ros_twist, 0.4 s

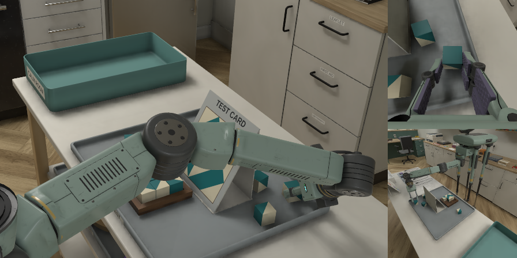R 919 140 42, 10 70 -71, 99 -14 0, 34. Base. Camera 224 -618 828, 41 74 -53, 89 -46 4

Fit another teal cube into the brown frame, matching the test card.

twist: {linear: {x: 0.000, y: -0.001, z: 0.033}, angular: {x: 0.00, y: 0.00, z: 0.00}}
gripper: {position: 0.000}
cmd_vel: {linear: {x: 0.000, y: 0.000}, angular: {z: 0.000}}
